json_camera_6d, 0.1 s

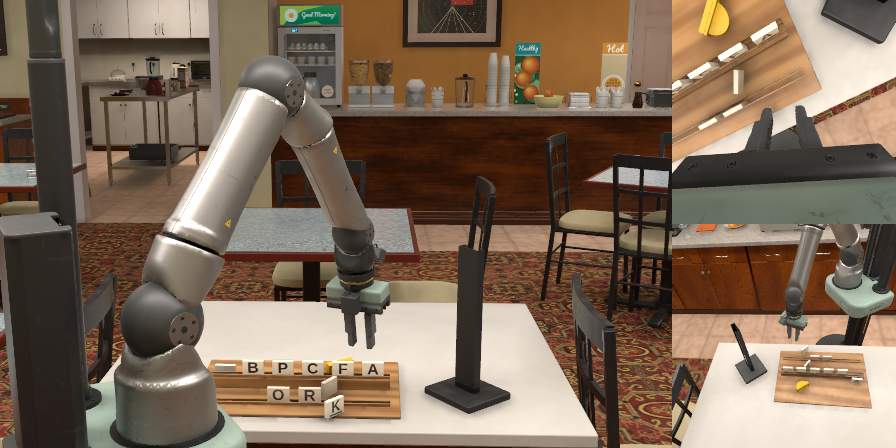R 49 221 1650, 8 93 37, 90 9 -42, 27. Base. Camera 729, -1 -98 -22
{"arm": {"position": [0.049, 0.221, 1.650], "rotation": [0.420, -0.365, 0.831, 0.904, 0.089, -0.418], "gripper": 0.027}, "base": [0.000, 0.000, 0.000]}

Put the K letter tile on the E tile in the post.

{"arm": {"position": [0.020, 0.255, 1.647], "rotation": [0.562, -0.348, 0.751, 0.821, 0.121, -0.558], "gripper": 0.027}, "base": [0.000, 0.000, 0.000]}
